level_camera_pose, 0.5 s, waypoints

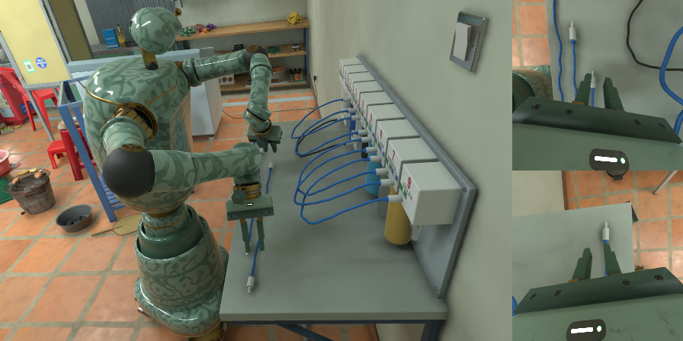R -66 578 575, 3 87 -50, -100 -1 -7, 23. L -10 575 1058, 15 86 48, 95 1 -31, 23. Base. Camera 664, -6 53 85, 99 11 0
R483644394503587450400499493023 L498644514515586548595501469023 B500500500

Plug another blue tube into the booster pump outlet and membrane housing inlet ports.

R479654384493587450401499513023 L496654513506586550599501486023
